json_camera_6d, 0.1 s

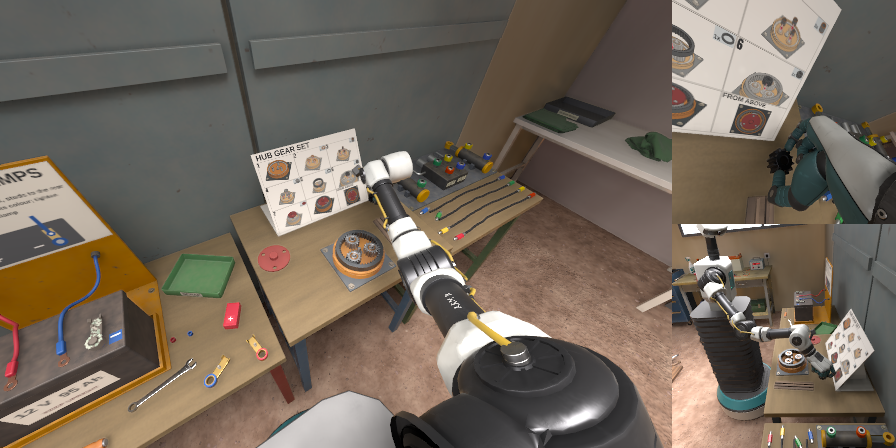R 134 -94 892, -4 69 72, -5 -73 69, 19, tips 18 23 107, 17 68 109, 6 45 63, -10 43 56, -22 42 51. Base. Camera 648, 4 -69 -72
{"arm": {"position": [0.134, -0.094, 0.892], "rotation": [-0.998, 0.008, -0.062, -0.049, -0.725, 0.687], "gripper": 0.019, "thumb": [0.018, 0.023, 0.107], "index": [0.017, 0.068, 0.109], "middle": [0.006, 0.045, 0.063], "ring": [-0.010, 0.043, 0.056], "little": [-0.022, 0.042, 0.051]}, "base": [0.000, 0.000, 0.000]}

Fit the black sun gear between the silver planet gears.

{"arm": {"position": [0.125, -0.085, 0.846], "rotation": [-0.997, 0.025, -0.078, -0.072, -0.724, 0.686], "gripper": 0.004, "thumb": [0.017, 0.029, 0.105], "index": [0.019, 0.059, 0.104], "middle": [0.006, 0.045, 0.063], "ring": [-0.010, 0.043, 0.057], "little": [-0.022, 0.042, 0.052]}, "base": [0.000, 0.000, 0.000]}
